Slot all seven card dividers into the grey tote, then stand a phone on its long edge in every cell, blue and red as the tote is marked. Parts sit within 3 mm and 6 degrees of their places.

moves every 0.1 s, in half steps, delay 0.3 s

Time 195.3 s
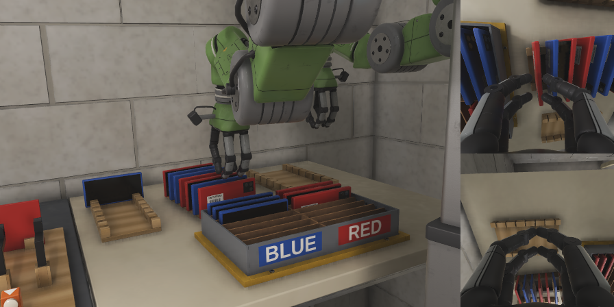C511 R559537526500600500543500410000t518493646i518506646m482507646r482494646e584492455 L491552466496599511458489590016t518516646i518484646m482484646r482515646e510505387

L394498539
L394498539
L394498539502500501500
L394498539
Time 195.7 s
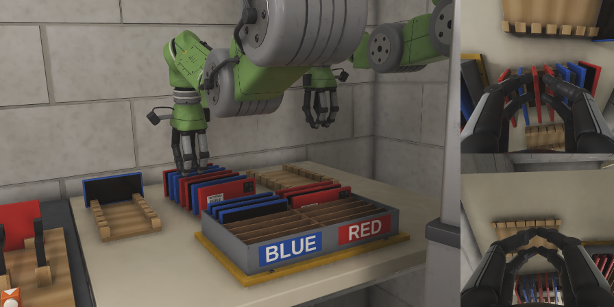C511 R559537526500600500543500410000t518493646i518506646m482507646r482494646e584492455 L471552473496599510458489590016t518516646i518484646m482484647r482515646e503503396

L395500540500500503500
L397504539500500503500
L405506535
L417508532
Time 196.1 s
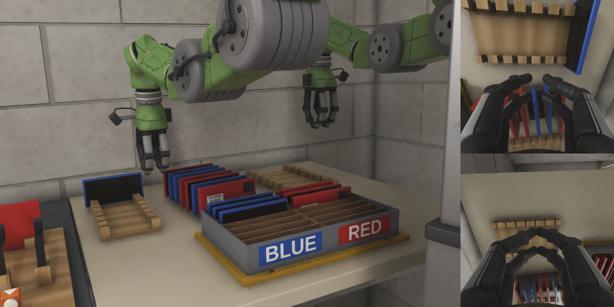C511 R559537526500600500543500410000t518493646i518506646m482507646r482494646e584492455 L446552482497599510458490590016t518516646i518484646m482484647r482515646e487496412

L439508523
L458504515
L481502508
hold
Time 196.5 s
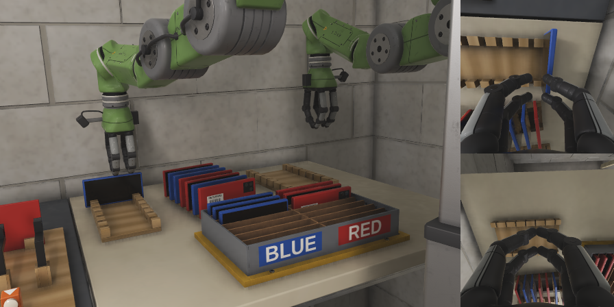C511 R559537526500600500543500410000t518493646i518506646m482507646r482494646e584492455 L429554489497600509458490590016t518516646i518484646m482484647r482515646e476488420

hold
L502498497
hold
hold
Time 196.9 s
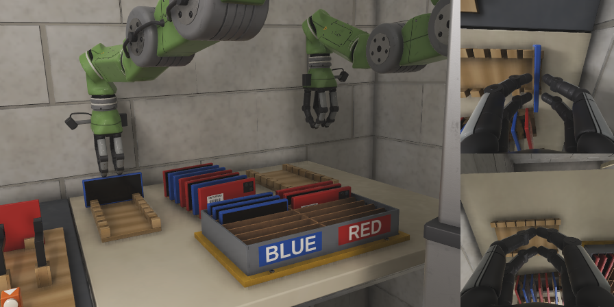C511 R559537526500600500543500410000t518493646i518506646m482507646r482494646e584492455 L423555491496599510458489590016t518516646i518484646m482484647r482515646e472484424

L504508501
L506516502
L504520501
L503518500
